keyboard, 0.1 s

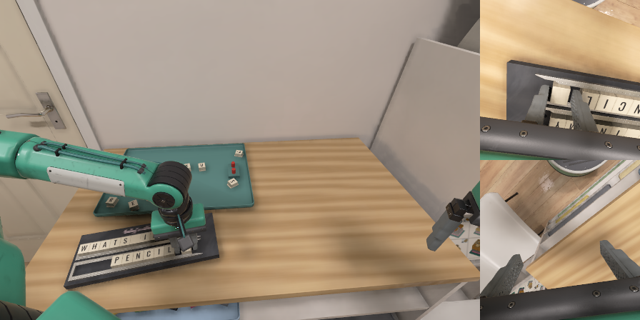R 361 326 187, 0 100 0, -91 0 42, 110. L -134 518 325, 0 100 1, -97 0 -22, 32. Base. Head 25 38. Camera 557, 0 61 79, 100 0 0

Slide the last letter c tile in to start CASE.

L> r4 z6
